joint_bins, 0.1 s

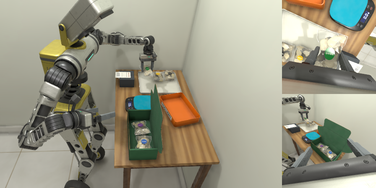R joints -23 32 64 137 -62 87 -61, 276 -295 342, 59 75 -29, 79 -46 41, 110. L joints 17 64 -10 113 -105 101 -37, 374 355 170, 5 -13 -99, -91 -42 1, 58. Torso joints 467. Base. Camera 506 -899 971, -10 77 -63, 98 18 7

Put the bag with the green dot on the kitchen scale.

128 128 128 128 128 128 128 255 148 123 105 133 126 130 152 135 128 128 128 128
